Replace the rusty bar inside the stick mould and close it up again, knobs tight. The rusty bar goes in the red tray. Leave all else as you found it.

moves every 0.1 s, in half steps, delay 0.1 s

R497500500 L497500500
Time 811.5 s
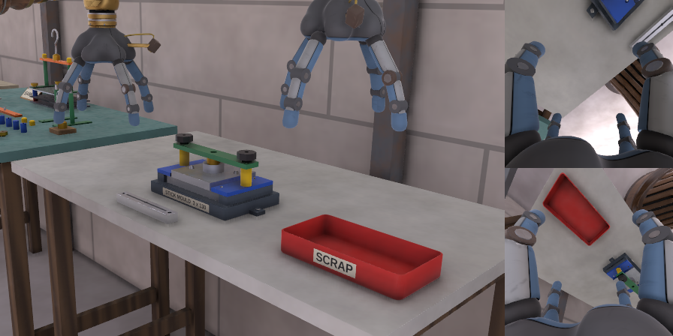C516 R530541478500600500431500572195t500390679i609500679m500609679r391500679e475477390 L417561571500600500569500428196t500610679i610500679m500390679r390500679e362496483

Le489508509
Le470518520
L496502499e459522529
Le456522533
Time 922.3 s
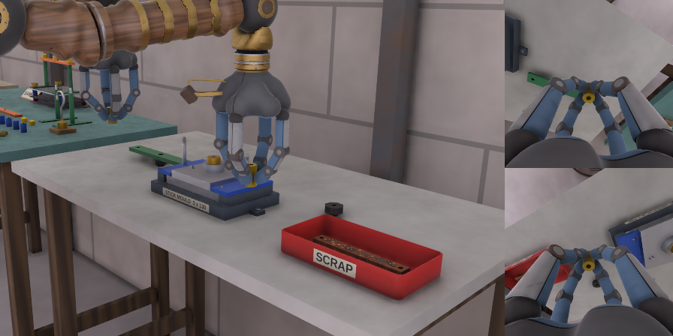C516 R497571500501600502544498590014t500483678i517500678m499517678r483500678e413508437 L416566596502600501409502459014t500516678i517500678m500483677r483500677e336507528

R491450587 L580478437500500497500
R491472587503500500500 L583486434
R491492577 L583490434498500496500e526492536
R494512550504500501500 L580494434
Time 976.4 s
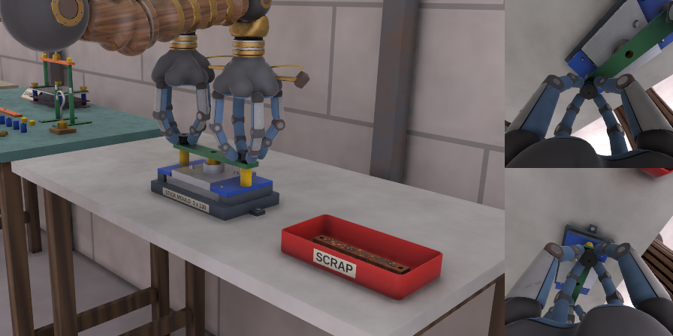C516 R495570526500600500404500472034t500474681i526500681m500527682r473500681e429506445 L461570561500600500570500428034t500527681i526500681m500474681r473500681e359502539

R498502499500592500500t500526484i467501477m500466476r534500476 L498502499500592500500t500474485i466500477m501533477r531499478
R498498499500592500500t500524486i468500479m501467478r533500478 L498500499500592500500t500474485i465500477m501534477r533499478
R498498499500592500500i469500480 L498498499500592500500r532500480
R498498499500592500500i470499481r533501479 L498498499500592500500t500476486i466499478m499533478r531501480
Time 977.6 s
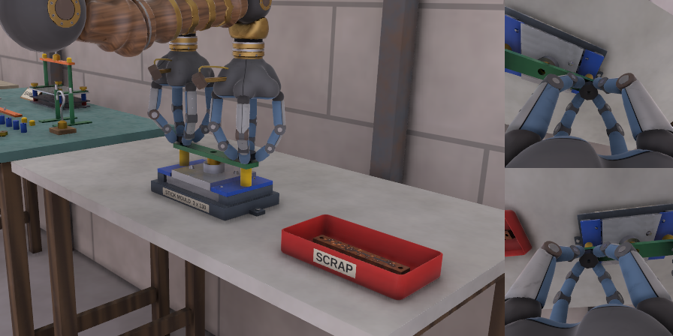C516 R495571526500600500521500598030t500475678i524500678m499525679r475499679e428506446 L461571561500600500404500474030t500525678i525501679m501475679r475499678e358501546

R498496499500592500500 L497498498502592501500
R498496499500592500500 L497498500502592501500
R497496498500592500500 L497496500500592500500
R497496498501592498500 L497496500500592500500
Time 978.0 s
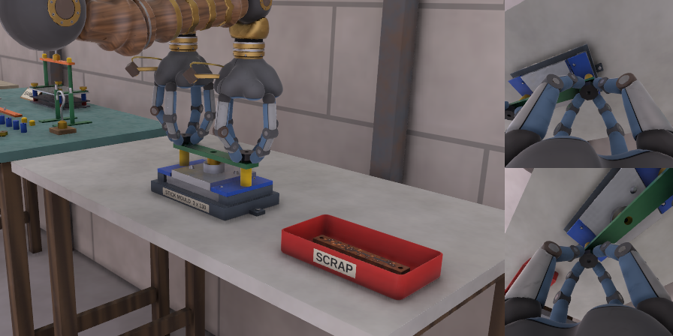C516 R495571526500600500580500560030t500475678i524500678m499525679r475499679e428505447 L461571561500600500410500543030t500525678i525501679m501475679r475500678e357500550

R497496498501592498500i470497481m502467479 L497496500500592500500
R497496498500592500500 L497496500500592500500
R498496499500592500500 L497496500500592500500
R498496499500592500500 L497496500501592498500e498490533
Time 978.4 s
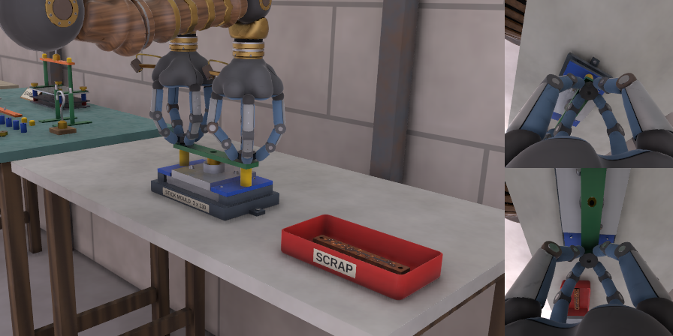C516 R495571526500600500600500494030t500475678i525499679m501525679r475500678e427506447 L461571561500600500460500591030t500525678i525500679m500475679r475500678e357498554

R497496498500592500500 L497496500501592498500
R497496498500592500500 L497496500500592500500
R498496499500592500500 L497496500500592500500
R498496499501592498500 L498496499500592500500
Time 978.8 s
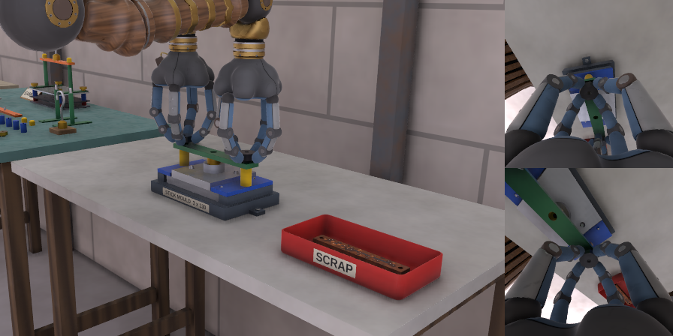C516 R495571526500600500572500430030t500475678i525499679m501525679r475500678e427506447 L461571561500600500529500596030t500525678i525500679m499475679r475500678e357496561

R498496499501592498500t500522488i470499482m499469480r530500481 L498496499500592500500
R498496499500592500500t500516491i478500488m498476486r523499487 L498496499498592499500t500477487i468501479m503534478r533499479
R498496499500594500500t500519490i474501485m496473484r525497485 L498496499500592500500i468505479m507534478r533496479
R498496499500582500500t500522487i470504481m495469480r530496481 L498496499500582500500t500477487i468509480m510533479r532491480
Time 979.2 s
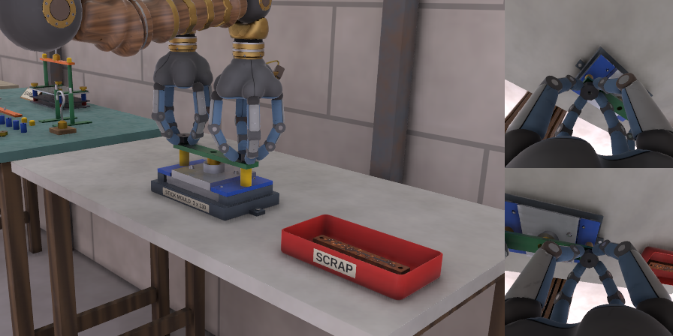C516 R495571526500600500510500401031t500475679i526496679m503525679r475503678e426506447 L461571561500600500584500554029t500525678i524494678m493476678r475507678e357492570

R498496499500546500500t500520489i473508484m492471482r528492483 L498494499500546500500i469513480m514532479r530487481
Rt500521488i471511482m489469480r529489481 L498494499i470516480m516531479r530485481
Rt500522487i470513481m487468479r531487480 Li470517480m517532479r530483481
Ri470514481r531486480 Li469518479m518532479r530482481
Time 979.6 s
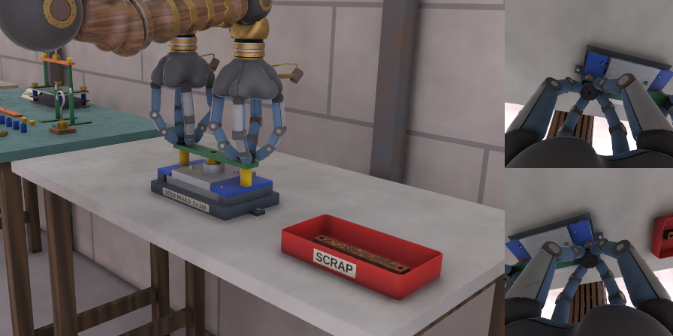C516 R495571526500600500472500404029t500476678i524492678m507524678r476507678e426506448 L461571562500600501598500520028t500524678i522492677m491477678r476509677e358489575

Rt500515492i479506488m495477487r522494487
R497496498500504500500t500504499i495501498m498495498r505498498 Lt499477487i469518479m517532479r530483481
R497496498500506500500t500499500i501499500m500501500r500501500 L498496499500504500500
R498496499500502500500t500499500i501500500m500501500r499500500
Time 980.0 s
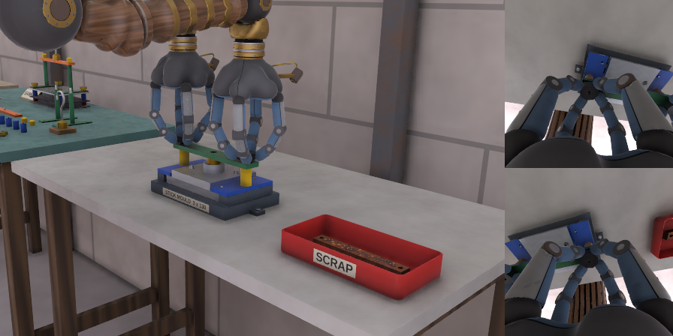C516 R495571526500600500472500404030t500475678i525492678m507525678r476507678e426506448 L461571561500600501598500521028t500525678i523496678m495477678r476504677e358489575

R498498499498486499500t500499499i501500499m500502499r498500499
R498500499498450499500t500498499i502500499m500502499r498500499
R498500499500420500500t500493500i507502500m498507500r493498500
R498500499500408500500t500492500i508505500m495509500r491496500
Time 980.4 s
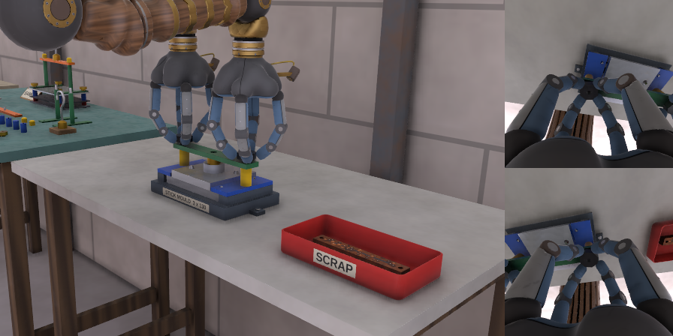C516 R495571526500600500488500401035t500473678i527492678m507527678r473507678e426506448 L461571561500600500598500520028t500525679i524500678m498477678r476501677e358489575

R497500498500404500500i506506501m495506501r493495501 Lt499476486i468513478m513531479r529489481
R497502498500404500500t500498500i503505501m496503501r497496501
R498502499500406500500
R498500499500406500500m498500500 Lt499476486i467510478r528491482
